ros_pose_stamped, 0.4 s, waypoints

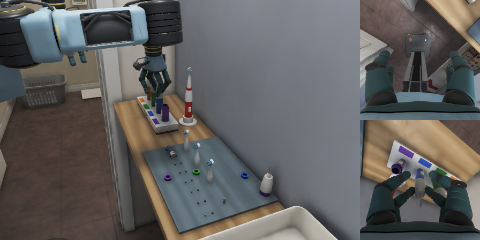R 516 -197 130, 3 0 -100, 7 100 0, 35, tips 19 -25 131, 19 25 131, -19 16 129, -19 -17 128. L 283 -34 277, 0 0 -100, 0 -100 0, 112, tips 19 66 131, 19 -66 131, -19 -66 131, -19 66 131. Base. Camera -175 -763 494, 73 48 -48, 56 -83 2
right_pose: {position: {x: 0.5161, y: -0.1974, z: 0.1296}, orientation: {x: 0.038, y: 0.999, z: 0.000, w: 0.016}}
right_gripper: {position: 0.0347}
right_thumb: {thumb_x: 0.0186, thumb_y: -0.0254, thumb_z: 0.1309}
right_index: {index_x: 0.0186, index_y: 0.0255, index_z: 0.1313}
right_middle: {middle_x: -0.0186, middle_y: 0.0164, middle_z: 0.1288}
right_ring: {ring_x: -0.0186, ring_y: -0.0166, ring_z: 0.1283}
left_pose: {position: {x: 0.2828, y: -0.0342, z: 0.2772}, orientation: {x: -1.000, y: 0.000, z: 0.001, w: 0.001}}
left_gripper: {position: 0.1117}
left_thumb: {thumb_x: 0.0186, thumb_y: 0.0661, thumb_z: 0.1310}
left_index: {index_x: 0.0186, index_y: -0.0661, index_z: 0.1310}
left_middle: {middle_x: -0.0186, middle_y: -0.0661, middle_z: 0.1310}
left_ring: {ring_x: -0.0186, ring_y: 0.0661, ring_z: 0.1310}
base: {forward: 0.0000, left: 0.0000, turn_left: 0.000}

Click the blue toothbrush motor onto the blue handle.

right_pose: {position: {x: 0.5144, y: -0.1985, z: 0.1396}, orientation: {x: 0.038, y: 0.999, z: 0.000, w: 0.001}}
right_thumb: {thumb_x: 0.0186, thumb_y: -0.0256, thumb_z: 0.1312}
right_index: {index_x: 0.0186, index_y: 0.0260, index_z: 0.1314}
right_middle: {middle_x: -0.0186, middle_y: -0.0024, middle_z: 0.1220}
right_ring: {ring_x: -0.0186, ring_y: 0.0024, ring_z: 0.1216}
left_pose: {position: {x: 0.2833, y: -0.0355, z: 0.2783}, orientation: {x: -1.000, y: 0.000, z: 0.001, w: 0.001}}
base: {forward: 0.0001, left: -0.0001, turn_left: 0.000}
